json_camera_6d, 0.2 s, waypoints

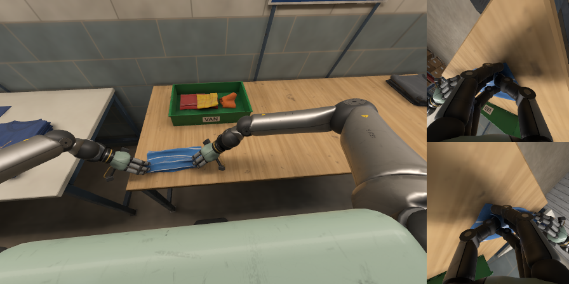R -78 97 696, -64 49 60, -55 26 -79, 0, tips 0 -2 143, 23 -3 145, 0 12 150, -23 -2 145. L -324 122 679, 64 41 65, -65 -18 74, 0, tips 0 3 144, 23 1 145, 0 -13 149, -23 3 145. Base. Head -5 55. Camera 658, 0 -57 -82
{"right": {"position": [-0.078, 0.097, 0.696], "rotation": [0.540, 0.835, -0.107, -0.552, 0.256, -0.793], "gripper": 0.000, "thumb": [0.000, -0.002, 0.143], "index": [0.023, -0.003, 0.145], "middle": [0.000, 0.012, 0.150], "ring": [-0.023, -0.002, 0.145]}, "left": {"position": [-0.324, 0.122, 0.679], "rotation": [-0.416, 0.897, -0.151, -0.648, -0.175, 0.741], "gripper": 0.000, "thumb": [0.000, 0.003, 0.144], "index": [0.023, 0.001, 0.145], "middle": [0.000, -0.013, 0.149], "ring": [-0.023, 0.003, 0.145]}, "base": [0.000, 0.000, 0.000], "head": [-0.088, 0.961]}

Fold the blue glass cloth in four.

{"right": {"position": [-0.078, 0.097, 0.695], "rotation": [0.540, 0.835, -0.107, -0.552, 0.256, -0.793], "gripper": 0.012, "thumb": [0.000, -0.017, 0.145], "index": [0.023, 0.014, 0.147], "middle": [0.000, 0.015, 0.147], "ring": [-0.023, 0.015, 0.147]}, "left": {"position": [-0.324, 0.122, 0.679], "rotation": [-0.415, 0.897, -0.152, -0.647, -0.174, 0.742], "gripper": 0.012, "thumb": [0.000, 0.017, 0.144], "index": [0.023, -0.014, 0.147], "middle": [0.000, -0.015, 0.146], "ring": [-0.023, -0.015, 0.147]}, "base": [0.000, 0.000, 0.000], "head": [-0.088, 0.961]}
